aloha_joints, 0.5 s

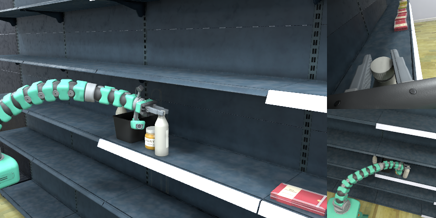R joints 17 20 20 9 -106 11 -89, 522 -747 208, 11 -98 -17, -99 -12 1, 32. Torso joints 448. Camera -603 -1616 541, 77 60 -22, 61 -79 0
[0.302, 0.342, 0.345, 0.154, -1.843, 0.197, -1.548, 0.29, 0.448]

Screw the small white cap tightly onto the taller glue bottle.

[0.373, 0.343, 0.295, 0.157, -1.735, 0.204, -1.601, 0.64, 0.448]
